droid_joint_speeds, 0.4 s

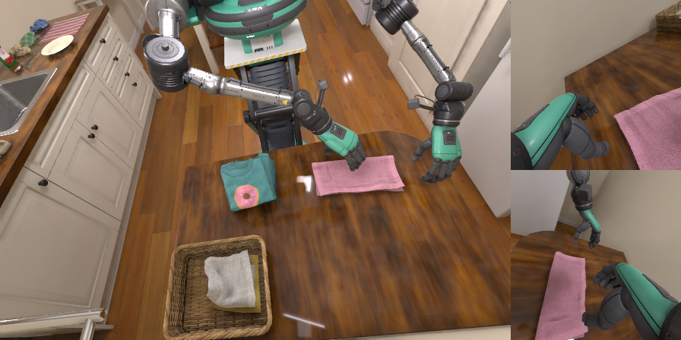R joints 84 5 -110 83 64 -34 35, 428 174 932, -1 2 -100, 52 86 1, 60, tips 15 9 124, 21 84 126, 4 84 125, -13 85 122, -28 87 109. L joints -1 45 -1 85 65 -47 -9, 466 399 850, 1 -25 -97, -100 4 -2, 57, tips 15 -11 124, 21 -82 125, 4 -83 126, -13 -83 121, -28 -85 109. Torso joints 374. Base. Camera 853 16 1556, -56 -13 -82, 7 98 -20

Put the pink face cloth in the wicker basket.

[0.04, -0.16, 0.02, -0.23, 0.65, 0.07, -0.86, 0.38, 0.000, 0.000, 0.000, 0.000, 0.000, 0.000, 0.000, 0.000, 0.000, 0.000, 0.000, 0.000, 0.000, 0.000, 0.000, -0.26, 0.07, 0.23, 0.17, 0.15, 0.08, -0.09, 0.40, 0.000, 0.000, 0.000, 0.000, 0.000, 0.000, 0.000, 0.000, 0.000, 0.000, 0.000, 0.000, 0.000, 0.000, 0.000, -0.001, 0.000, 0.000, 0.000]
